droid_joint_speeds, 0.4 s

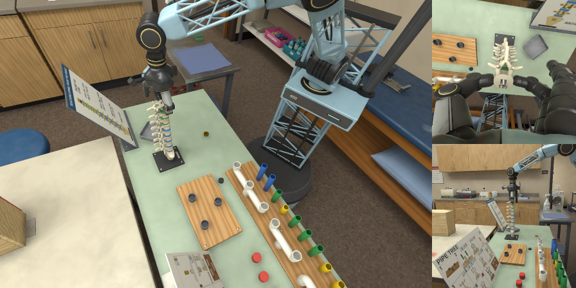R joints 8 40 -36 82 24 66 63, 703 -390 356, 0 0 -100, -35 -94 0, 33, tips 0 -30 157, 30 95 176, 0 26 160, -30 95 176. Torso joints 502. Base. Camera 1106 129 934, -53 -34 -78, -62 78 8

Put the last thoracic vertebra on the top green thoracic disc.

[0.00, 0.02, 0.01, 0.02, 0.01, -0.03, -0.01, 0.88, 0.000, 0.000, 0.000, 0.000, 0.000, 0.000, 0.000, 0.000, 0.000, 0.000, 0.000, 0.000, 0.000, 0.000, 0.000, 0.000]
